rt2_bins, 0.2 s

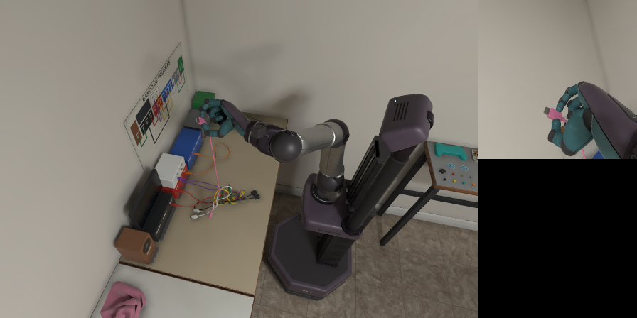R 513 286 693, 91 20 -35, 36 -79 49, 5, tips 17 33 107, 19 60 108, 7 45 63, -10 43 56, -22 42 51. Base. Camera 285 800 1220, 15 -61 -78, -97 -23 0

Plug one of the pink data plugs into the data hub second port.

0 128 128 150 129 110 131 255 128 128 128 128 128 128 128 128 128 128 128 128 128 128 128 128 128 128
